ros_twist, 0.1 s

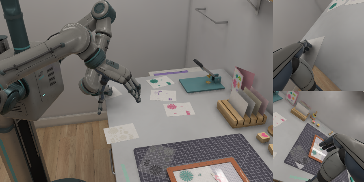R 493 -180 1071, 0 0 -100, 98 22 0, 93, tips 15 -10 122, 21 103 119, 4 105 123, -13 105 119, -28 101 98. L 298 193 764, -2 9 -100, -4 -100 -9, 93, tips 15 37 105, 21 -131 99, 4 -133 103, -12 -132 100, -32 -124 77. Camera 700 -842 1508, -19 83 -52, 98 21 -2

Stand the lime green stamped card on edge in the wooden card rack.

right_twist: {linear: {x: 0.000, y: 0.000, z: 0.000}, angular: {x: 0.00, y: 0.00, z: 0.00}}
right_gripper: {position: 0.093}
right_thumb: {thumb_x: 0.000, thumb_y: 0.000, thumb_z: 0.000}
right_index: {index_x: 0.000, index_y: 0.000, index_z: 0.000}
right_middle: {middle_x: 0.000, middle_y: 0.000, middle_z: 0.000}
right_ring: {ring_x: 0.000, ring_y: 0.000, ring_z: 0.000}
right_little: {little_x: 0.000, little_y: 0.000, little_z: 0.000}
left_twist: {linear: {x: 0.000, y: 0.000, z: 0.000}, angular: {x: 0.00, y: 0.00, z: 0.00}}
left_gripper: {position: 0.093}
left_thumb: {thumb_x: 0.000, thumb_y: 0.000, thumb_z: 0.000}
left_index: {index_x: 0.000, index_y: 0.000, index_z: 0.000}
left_middle: {middle_x: 0.000, middle_y: 0.015, middle_z: 0.005}
left_ring: {ring_x: 0.000, ring_y: 0.000, ring_z: 0.000}
left_little: {little_x: -0.001, little_y: 0.008, little_z: 0.010}
